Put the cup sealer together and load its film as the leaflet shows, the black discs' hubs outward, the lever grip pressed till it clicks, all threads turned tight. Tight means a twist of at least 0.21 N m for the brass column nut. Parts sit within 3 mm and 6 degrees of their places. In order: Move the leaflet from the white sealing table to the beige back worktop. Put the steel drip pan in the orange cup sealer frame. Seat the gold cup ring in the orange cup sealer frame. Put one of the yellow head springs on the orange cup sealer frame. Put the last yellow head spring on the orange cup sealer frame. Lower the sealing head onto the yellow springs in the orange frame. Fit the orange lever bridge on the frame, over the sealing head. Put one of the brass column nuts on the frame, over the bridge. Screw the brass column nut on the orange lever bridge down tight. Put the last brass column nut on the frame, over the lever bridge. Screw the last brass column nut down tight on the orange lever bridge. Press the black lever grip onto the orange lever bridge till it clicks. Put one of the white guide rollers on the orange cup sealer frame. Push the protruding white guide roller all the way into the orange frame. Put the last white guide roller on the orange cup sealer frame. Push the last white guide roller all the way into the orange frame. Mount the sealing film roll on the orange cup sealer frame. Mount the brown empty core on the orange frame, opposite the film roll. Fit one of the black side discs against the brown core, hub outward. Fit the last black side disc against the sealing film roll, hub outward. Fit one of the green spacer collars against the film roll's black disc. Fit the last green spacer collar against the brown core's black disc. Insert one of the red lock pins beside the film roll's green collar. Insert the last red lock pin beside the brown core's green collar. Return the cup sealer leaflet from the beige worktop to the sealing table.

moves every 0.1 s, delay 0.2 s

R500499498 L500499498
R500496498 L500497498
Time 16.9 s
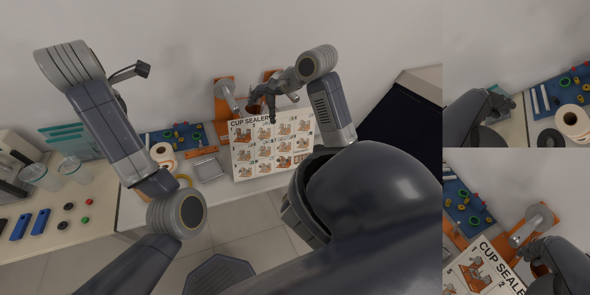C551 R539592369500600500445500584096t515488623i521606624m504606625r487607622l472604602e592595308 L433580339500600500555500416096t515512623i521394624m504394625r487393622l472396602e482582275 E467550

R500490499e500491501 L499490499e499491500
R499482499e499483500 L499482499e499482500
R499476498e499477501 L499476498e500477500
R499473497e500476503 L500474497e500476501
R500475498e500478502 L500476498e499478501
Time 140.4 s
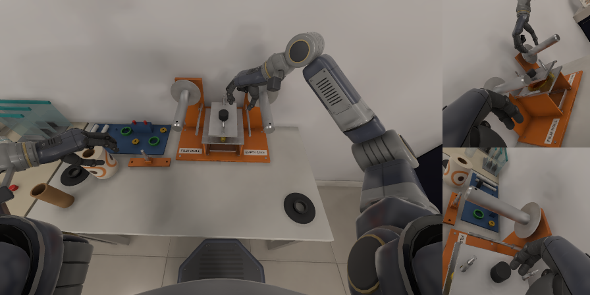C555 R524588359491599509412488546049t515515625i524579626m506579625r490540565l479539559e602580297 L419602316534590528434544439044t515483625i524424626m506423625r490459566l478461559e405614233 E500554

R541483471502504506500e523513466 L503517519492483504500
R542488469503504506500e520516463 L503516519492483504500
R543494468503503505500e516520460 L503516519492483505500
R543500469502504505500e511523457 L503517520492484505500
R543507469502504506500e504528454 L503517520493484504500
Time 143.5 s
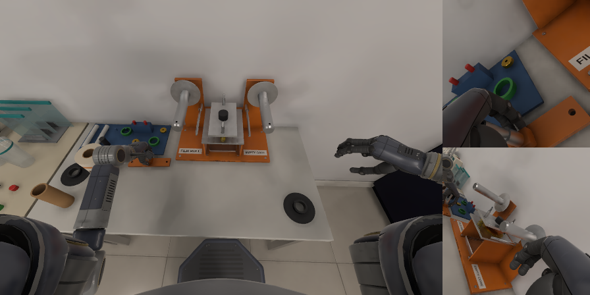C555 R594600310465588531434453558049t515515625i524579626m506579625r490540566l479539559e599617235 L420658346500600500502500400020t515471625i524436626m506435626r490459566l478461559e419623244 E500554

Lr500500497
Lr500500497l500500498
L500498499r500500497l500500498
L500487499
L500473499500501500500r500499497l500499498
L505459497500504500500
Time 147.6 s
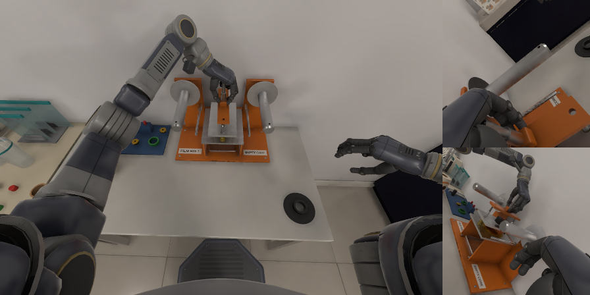C555 R593600310465588531434453558049t515515625i524579626m506579625r490540566l479539559e598617235 L505596372502600501400502500019t516471624i524437626m506436625r490457556l478458551e439571314 E500554

L499511499
L499514499
L499515499t501485496i499508498m500504499
L499515499
hold
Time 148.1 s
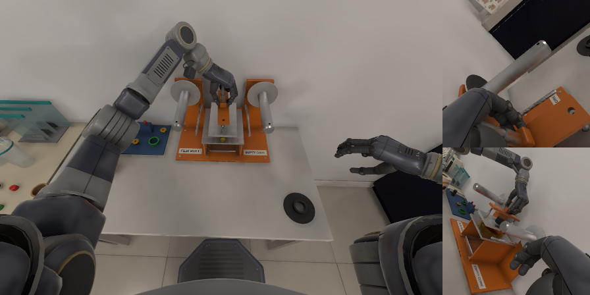C554 R594600310465588531434453558049t515515625i524579626m506579625r490540566l479539559e599617235 L505598373504600502400504499019t516472624i524438625m505438624r490457556l478458551e438572315 E500554

hold
L499508499
L499502499
L499495499
L499490499
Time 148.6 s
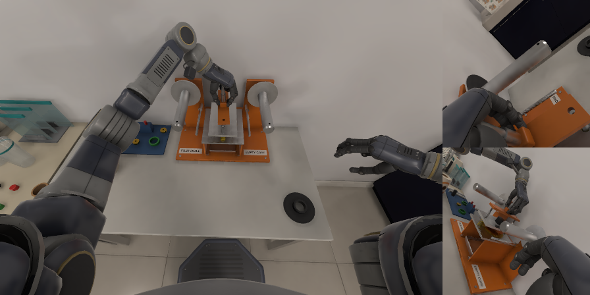C554 R594600311465588531434453558049t515515625i524579626m506579625r490540566l479539559e599617236 L505598373503600501400503499019t516471624i524438626m506437624r490457556l478458551e439572315 E500554

L499490498t500485496i498510497m500506498
hold
hold
hold
hold
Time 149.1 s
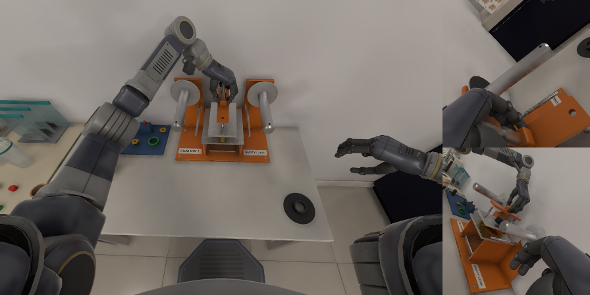C555 R594600310465588531434453558049t515515625i524579626m506579625r490540566l479539559e599617235 L505596372503600501400503499019t515471624i524437626m506436625r490457556l478458551e439571314 E500554

hold
Lt503485496i498509497m500506497
L498498498
hold
hold
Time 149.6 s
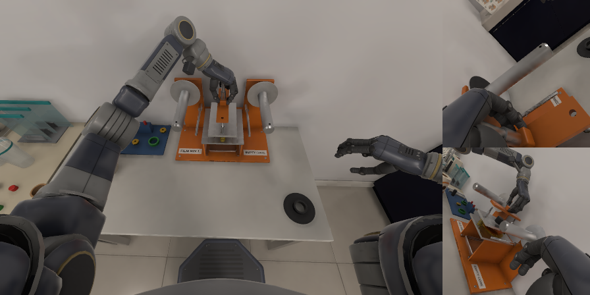C555 R593600310465588531434453558049t515515625i524579626m506579625r490540566l479539559e599617235 L505596372503600501400503499019t515471624i524437626m506437625r490457556l478458551e438571314 E500554

hold
L500501498501502501500
L501504498501503501500
L501506498500502501500
L500507498
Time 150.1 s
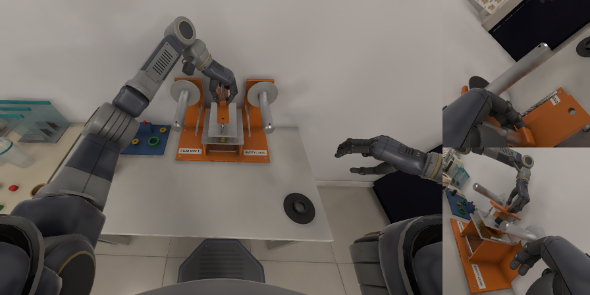C555 R593600310465588531434453558049t515515625i524579626m506579625r490540566l479539559e599617235 L505596372502600501400502500019t516471624i524437626m506437625r490457556l478458551e439571314 E500554

L499507499
L498507499
L498507498
L499507498
L499503499
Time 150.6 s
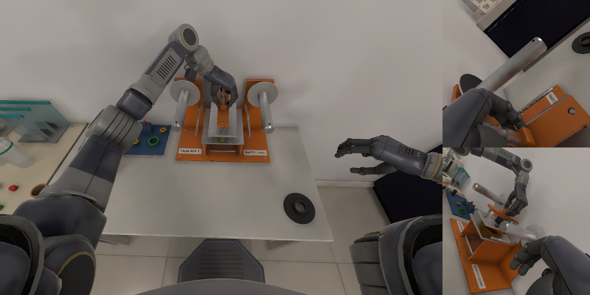C555 R593600310465588531434453558049t515515625i524579626m506579625r490540566l479539559e599617235 L505602372501600501400501502019t516471624i524437626m506437625r490457556l478458551e439573314 E500554

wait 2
L499499499t501488497i499507498m500504498
Lt500496499i500502499m500501499
L499498499t500501500i500499500m500499500
L499497498t500502500i500498500m500498500
L499494498t500503500i500497500m500497500
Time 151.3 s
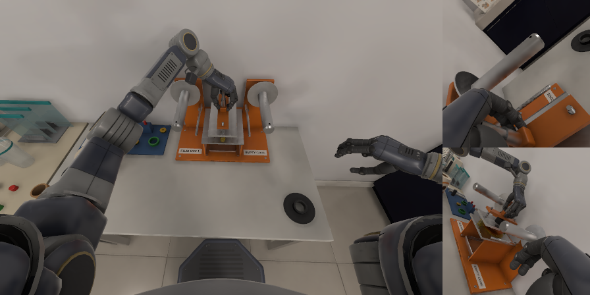C555 R593600310465588531434453558049t515515625i524579626m506579625r490540566l479539559e599617235 L505603372501600501400501502021t516473625i524436626m506436625r490457556l478458551e439574314 E500554

L499491499t500504500i500496500m500496500
L499484499t500505500i500492500m500494501r500501502l501502502e500487503
L499475498r500502506l500501503
L498465499i500496500r500502506l501502506
L499460499t499501500m500498500r500500502l500501504
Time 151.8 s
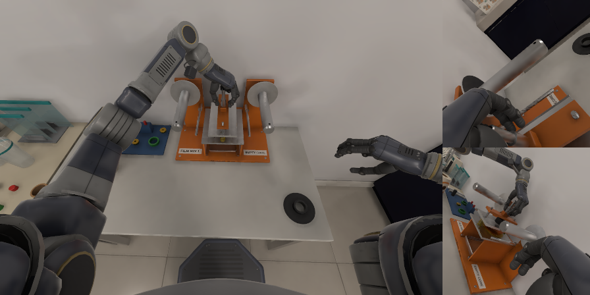C555 R593600310465588531434453558049t515515625i524579626m506579625r490540566l479539559e598617235 L505596372501600501400501502034t516478625i524428626m506429625r490459559l478459553e439569315 E500554

L499464498m500499500r500500502
L499473498i500501500r500500502l500500502
L499485498
Lr500500502
L499499499r500500502l501500501
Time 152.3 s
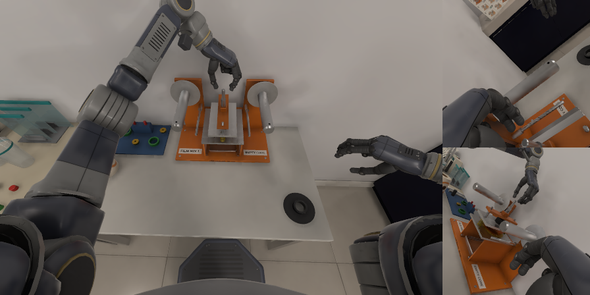C555 R593600310465588531434453558049t515515625i524579626m506579625r490540566l479539559e598617235 L505580372501600501400501502036t515479625i524428626m506428625r490459564l478461558e442560316 E500554

hold
Lr500500501l500500501 B501500500
B508496496
B518489491
B524486488
B521488490
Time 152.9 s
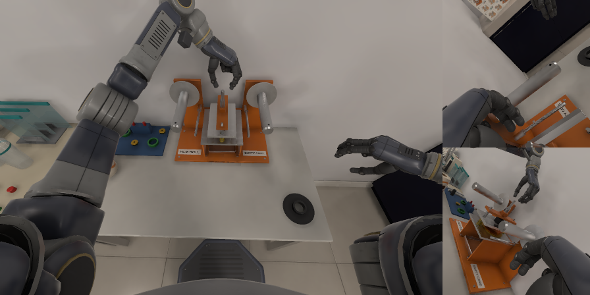C554 R594599311465588532433453558049t515515625i524579626m506579625r490540566l479539559e600617237 L505579373502600502400502502036t515479625i524428626m506428625r490459566l478461559e443560318 E500554

hold
hold
hold
hold
hold
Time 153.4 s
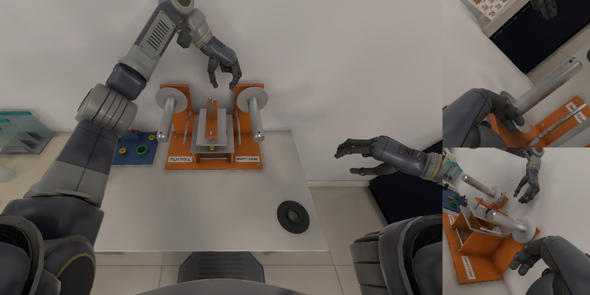C555 R593599309465588531433453558049t515515625i524579626m506579625r490540566l479539559e598617235 L505579372501600501400501502036t515479625i524428626m506428625r490459566l478461559e441560316 E500554

hold
hold
hold
hold
hold
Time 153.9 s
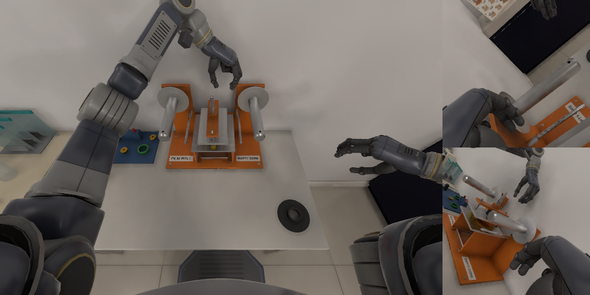C555 R593600310465588531434453558049t515515625i524579626m506579625r490540566l479539559e598617234 L505580372501600501400501502036t515479625i524428626m506428625r490459566l478461559e442560316 E500554

L488498498500498500500t500504500i500495500m500496500
L476497498500496500500t500507500i500493500m500493500
L461495498501495500500t500506500
L451493496501494501500
L447492495501492501500e464504489
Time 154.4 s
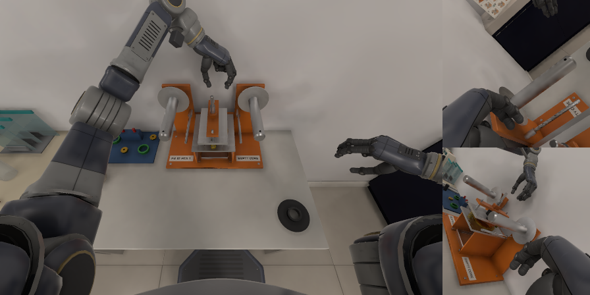C555 R593600310465588531434453558049t515515625i524579626m506579625r490540566l479539559e598617235 L495578372501600502400501497048t515485625i524422626m506422625r490459566l478461559e434562315 E500554

L448492496501492500500e465501488
L448492496501493500500
L448492496501493501500
L448493496501492501500
L448492497501492501500
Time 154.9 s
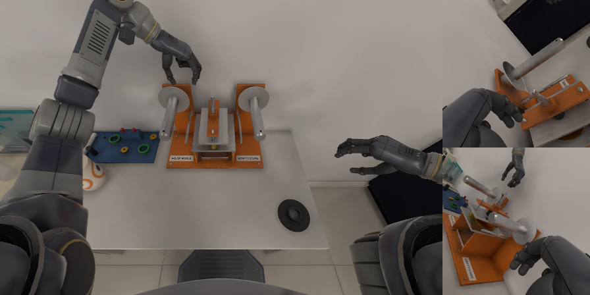C555 R594600310465588531434453558049t515515625i524579626m506579625r490540566l479539559e599617235 L467574370499600504402500483049t515486625i524421626m506421625r490459566l478461559e416564308 E500554

L448492496501493501500e477496485
L448492496501492501500e478493486
L448495497501492501500e480494486
L449499498501492501500e482497485
L452509499501491501500e484504485
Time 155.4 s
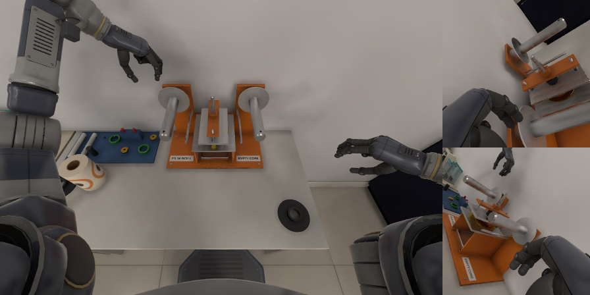C555 R594600310465588531434453558049t515515625i524579626m506579625r490540566l479539559e599617235 L438571369497600506405499468049t515486625i524421626m506421625r490459566l478461559e403563299 E500554

L457521501501489501500e486513484
L468534504502489501500e489521485
L481544507502490501500e494527487
L492549508501491501500e499530488
L498550508501492501500
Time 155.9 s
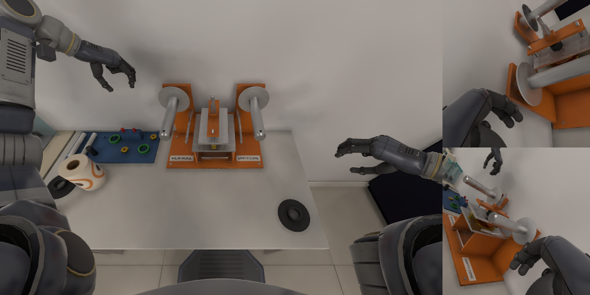C555 R594599310465588531434453558049t515515625i524579626m506579625r490540566l479539559e599617235 L419582370495600508412499452049t515486625i524421626m506421625r490459566l478461559e397568292 E500554

L500551508502493501500
L500551508502493501500
L500550508502492501500
L501550508502492500500e508524492
L501551508501492500500e508521493
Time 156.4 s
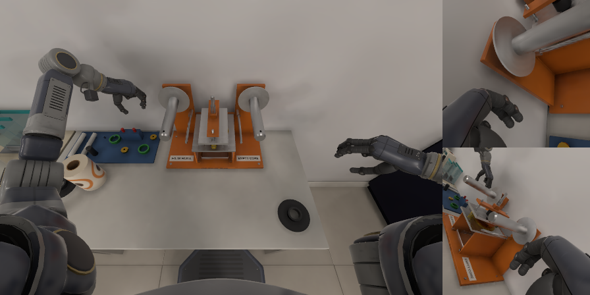C555 R594600310465588531434453558049t515515625i524579626m506579625r490540566l479539559e599617235 L417614376492599509422499438049t515486625i524421626m506421625r490459566l478461559e399588286 E500554

L500550507501493501500e510520494
L501549505502495501500e511519495
L500545503501496500500
L500537501501498500500
L500526500
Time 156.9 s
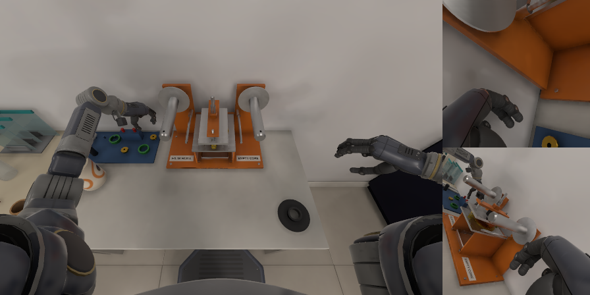C555 R594600310465588531434453558049t515515625i524579626m506579625r490540566l479539559e599617235 L417641380491599509429500429049t515486625i524421626m506421625r490459566l478461559e404598282 E500554

L500513499
hold
hold
hold
hold
hold
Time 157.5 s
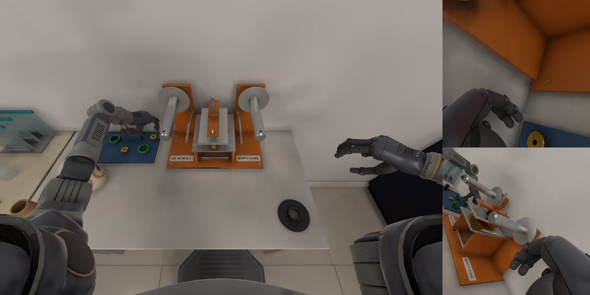C555 R594600310465588531434453558049t515515625i524579626m506579625r490540566l479539559e599617235 L417649380490599510430500429049t515486625i524421626m506421625r490459566l478461559e406601282 E500554

L501499500
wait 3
L500507499t500493500i500506500m500505500
L500515500
L501519500t500494500i500507500m500505500
L501518499t500495500i500507500m500505500
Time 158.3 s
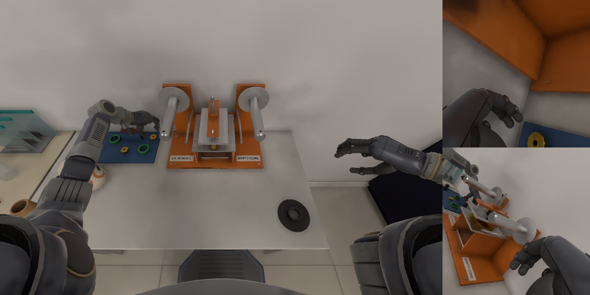C555 R594600310465588531434453558049t515515625i524579626m506579625r490540566l479539559e599617235 L417651380490599510430500429043t515482625i524424626m506424625r490459566l478461559e407601282 E500554

L500514498t500496500i500507500m500505500
L500509499t500496500i500507500m500505500
L500504500t500495500i500507500m500505500
Lt500499500i500502499m500505500
Lm500505500
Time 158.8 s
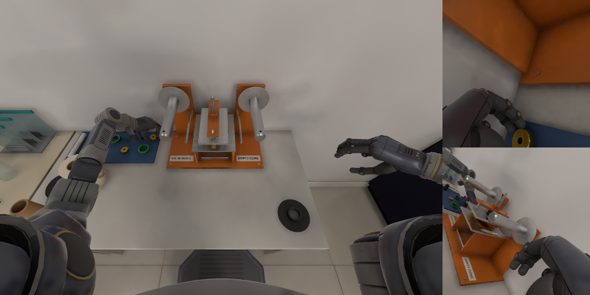C555 R594600310465588531434453558049t515515625i524579626m506579625r490540566l479539559e599617235 L418659380490599510430500429028t515476625i524434626m506431625r490459566l478461559e410603283 E500554

Lt500497499i499504499m500501499
Lt501491498i499507499m500502499
Lt501486497i499508498m500504498r500500497l501500497
Li499508498
Lr500500497
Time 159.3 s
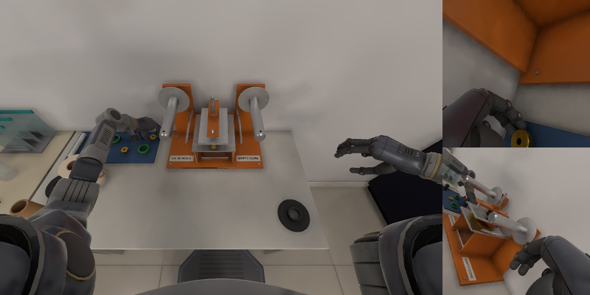C555 R594600310465588531434453558049t515515625i524579626m506579625r490540566l479539559e599617235 L418659380490599510430500429025t515475624i524436626m506435625r490459566l478461559e410603283 E500554

L500497499r500500497l501500498
L500488499t502487497i498509498m500505498l501499498
L500476498r500500497l500500498
L500462496l500500498e488491498
L500452494t503486497i499509497r500499497l500500498e485487498
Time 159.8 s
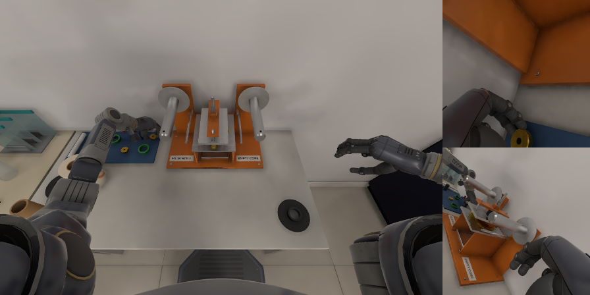C555 R594600310465588531434453558049t515515625i524579626m506579625r490540566l479539559e599617235 L418656380490599510430500429024t514475624i524436626m506435625r490459561l479460555e408602282 E500554

L500448492t503484496i499510497m500506498l500499498
L500448491500501500500r500499498l500499498
L499448490r500499498
L500448490499501500500l500499499
L500448490499501500500e488478505
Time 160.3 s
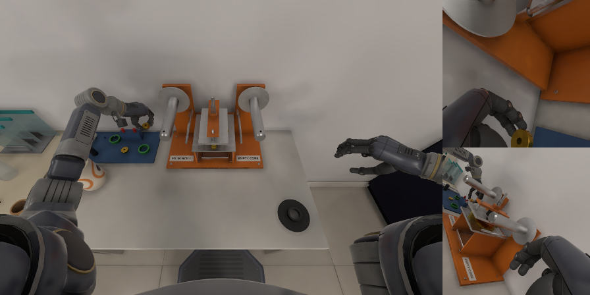C555 R594600310465588531434453558049t515515625i524579626m506579625r490540566l479539559e599617235 L418629377490599511429501429023t515475624i525436626m506435625r490459557l478459552e401596281 E500554

L500448490e488477505
L500449490500501500500e490477506
L502449490e492476507
L508450488500501499500e494476508
L515454486e496479507
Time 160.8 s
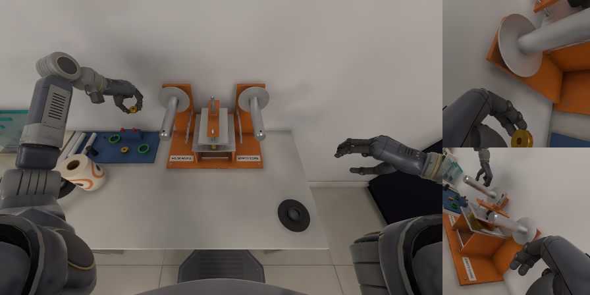C555 R594600310465588531434453558049t515515625i524579626m506579625r490540566l479539559e599617235 L418601372490599511428500431023t515475624i525436626m506435625r490458556l478458551e395583283 E500554

L527463483500501500500e499485507
L538475481499502500500e502492507
L545488482
L548498482500501500500
L549505483
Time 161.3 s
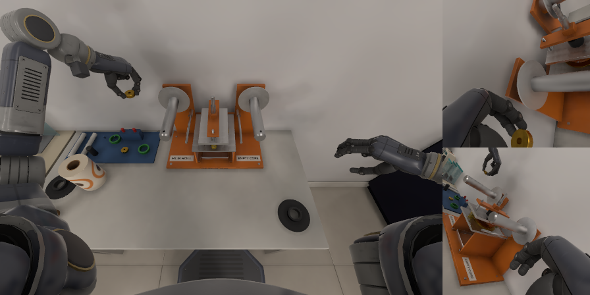C555 R594600310465588531434453558049t515515625i524579626m506579625r490540566l479539559e599617235 L432581364491599510426500432023t515475624i525436626m506435625r490458556l478458551e395577287 E500554

L548507483500501500500
L549507483e511504510
L549507483500501499500e513502512
L548507483e516502514
L548507483500501500500e518501516
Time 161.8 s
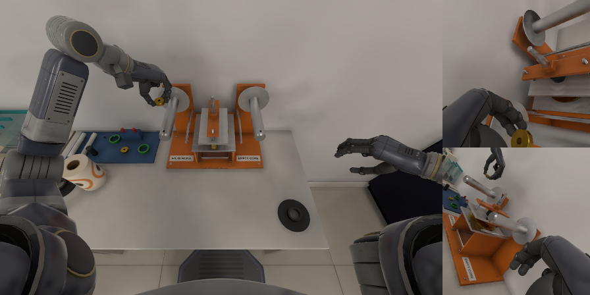C555 R594600310465588531434453558049t515515625i524579626m506579625r490540566l479539559e599617235 L459584355490599511426500433023t515475624i525436626m506435625r490458556l478458551e401581292 E500554

L548507483500501500500e520500517
L548507483500501499500e522499517
L547510484500501499500
L542514485500501500500
L526518490
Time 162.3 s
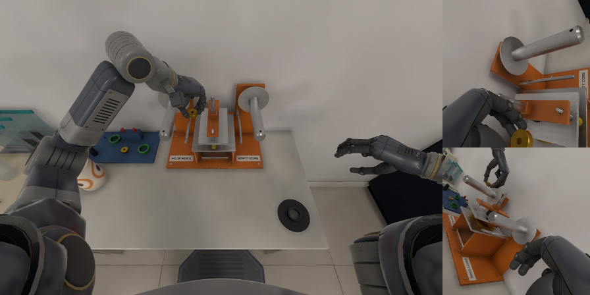C555 R594600310465588531434453558049t515515625i524579626m506579625r490540566l479539559e599617235 L486589346491599511424500435023t515475624i525436626m506435625r490458556l478458551e412581301 E500554

L510519495
L501512498
hold
hold
hold
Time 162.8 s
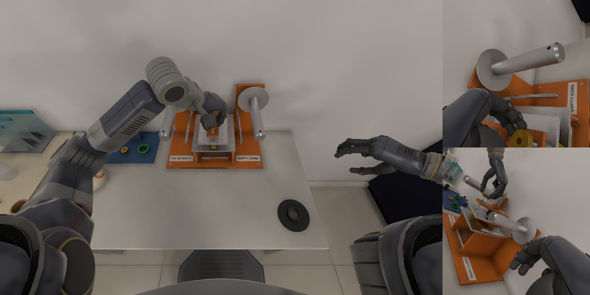C555 R593600310465588531434453558049t515515625i524579626m506579625r490540566l479539559e598617235 L496597343491599511424500435023t515475624i525436626m506435625r490458556l478458551e416585302 E500554

R495500491500494500500 Lt504484496i497511497r499499500
R489499482500488500500
R488499479500486500500
R489499481500487500500
R493500489
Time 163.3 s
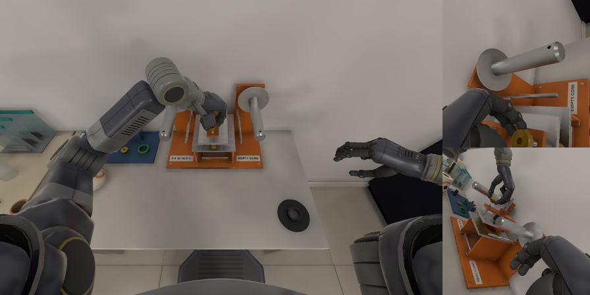C555 R591600305461588527427453550049t515515625i524579626m506579625r490540566l479539559e599617235 L496597343491599511424500435024t516475625i524436626m506436625r490457556l478458551e416585301 E500554

R497500496500498500500
Lt501484496m500504499
R499499499
hold
hold
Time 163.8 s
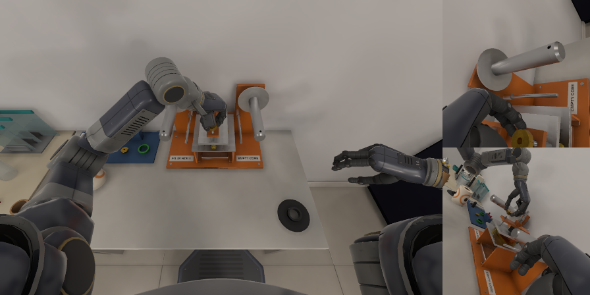C555 R588600301459588523423453543049t515515625i524579626m506579625r490540566l479539559e598617235 L496597343491599511424500435024t516475625i524436626m506435625r490457556l478458551e416585301 E500554

R498499499
R497500500
hold
hold
hold
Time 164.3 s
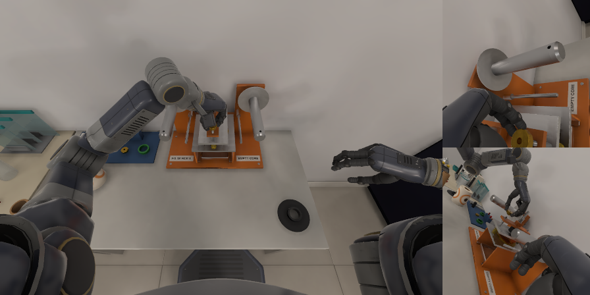C555 R588600302459588523423453543049t515515625i524579626m506579625r490540566l479539559e598617235 L496597343491599511424500435024t515475624i524436626m506435625r490457556l478458551e416585302 E500554

L500503500499500498500
L499507501498500497500
L499508501499500497500
L499507500500500499500
L499506498
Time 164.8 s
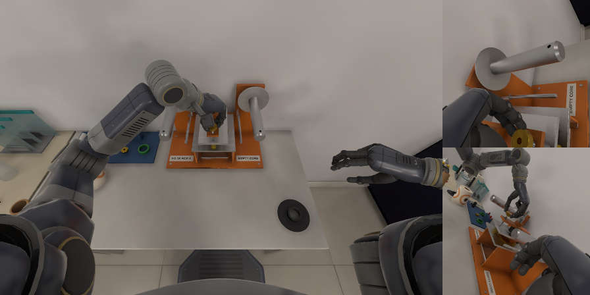C555 R588600302459588523423453543049t515515625i524579626m506579625r490540566l479539559e598617235 L496600344494599509424501435024t515475624i524436626m506435625r490457556l478458551e415588300 E500554

L500504499
L500502499
hold
hold
L499500499500519500500
L499500498500539500500
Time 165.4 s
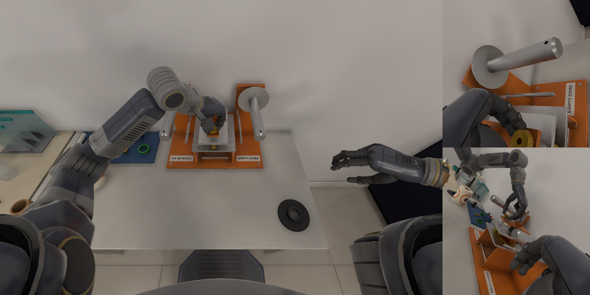C555 R588600302459588523423453543049t515515625i524579626m506579625r490540566l479539559e598617235 L496602344494599509424501435024t515475625i524436626m506436625r490457556l478458551e415589299 E500554

R499499499 L499500499500545500500
L498500499500546500500t501484496i499510497e505491508
L498500499500546500500
L499500499500543500500
L499499499500527499500
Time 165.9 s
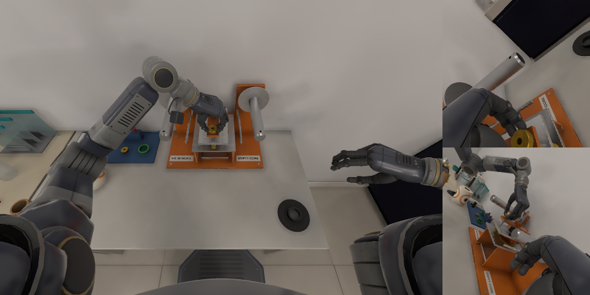C555 R588600302459588523423453543049t515515625i524579626m506579625r490540566l479539559e598617235 L496602343501599510400501502024t516475625i524436626m506436625r490457556l478458551e417586302 E500554

hold
L500500499
hold
Lt499488497i499508497m499503498
L500500499500496501500t500496499i500503499m500501499
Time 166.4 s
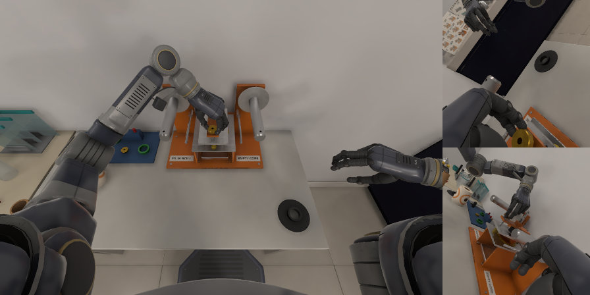C555 R588600301459588523423453543049t515515625i524579626m506579625r490540566l479539559e598617235 L496602343505599509406502533024t516475625i524436626m507436625r490457556l478458551e420584304 E500554

L499500499500491500500t500501500i500499500m500499500
L499500499500484500500t500502500i499497500m501497500e490503494
L499500499501480500500t501503500i499496500m500496500
L499501498506486498500t501504500i500496500m500495500
L499501497510495496500i500497500
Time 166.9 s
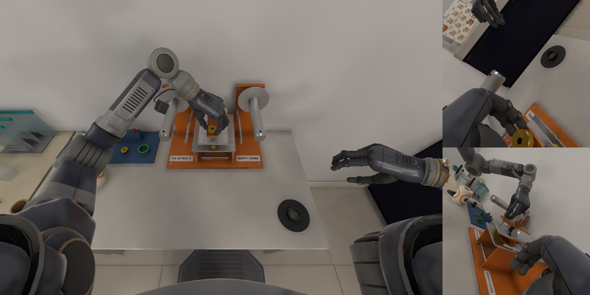C555 R588600301459588523423453543049t515515625i524579626m506579625r490540566l479539559e598617235 L496602343503599510401501516028t515477625i524434626m507434625r490457556l478458551e416585301 E500554

L499501498508500497500t500499500i500495500r500501502l501502502
Lt500497500i500497500r500502506l501503503
L499500499500500500500t499497500i500499500r500500505l500502505
Lr500500503
Li499501499r500500502l501500503
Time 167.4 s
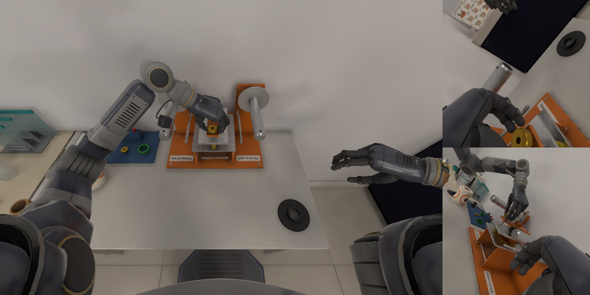C555 R588600302459588523423453543049t515515625i524579626m506579625r490540566l479539559e599617235 L496602343505598521400504508035t516479625i524428626m506430625r490459559l479460553e414589298 E500554

Lr500500502l501500502
Lr500500502
Ll500500501
Lr500501501l500500501
L499500498
Lr500501501
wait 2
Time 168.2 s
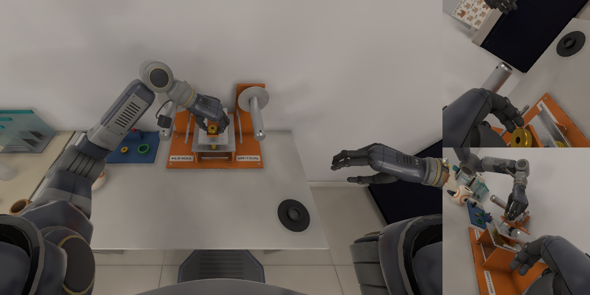C555 R588600301459588523423453543049t515515625i524579626m506579625r490540566l479539559e598617235 L496602343505598520400504508033t515477625i523429625m506429625r490459565l478461559e414589298 E500554

L508499507
L516499513
L520499508
L521499499t501495499
L518499489t502493499
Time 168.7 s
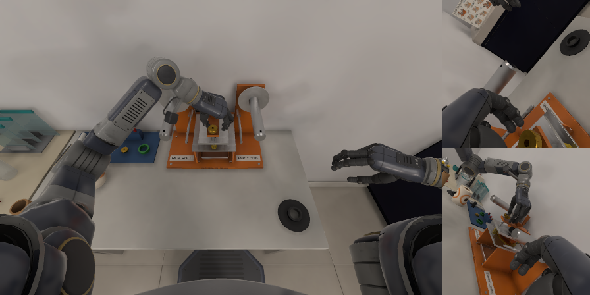C555 R588600301459588523423453543049t515515625i524579626m506579625r490540566l479539559e599617235 L501602347505598520400503508038t513482625i523429625m506429625r490460565l478461559e418588301 E500554

L512499480t505491499
L501500476t508492499e493503495
L489501478t510497500
L480500489t506502501
L478501499t502504501
